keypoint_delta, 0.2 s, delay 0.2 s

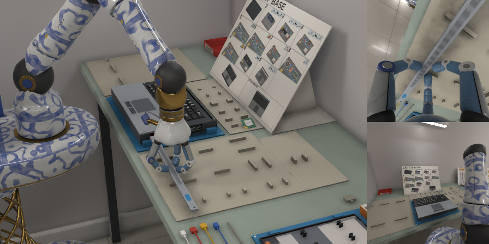R -50 815 1308, -1 100 0, 94 1 33, 21, tips 0 -21 133, 14 9 132, -15 9 132. Base. Camera 832, -1 46 89, 100 3 0

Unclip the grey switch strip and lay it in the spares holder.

R503518500513501505485501495t500504498i499497499m500497499 B500500500
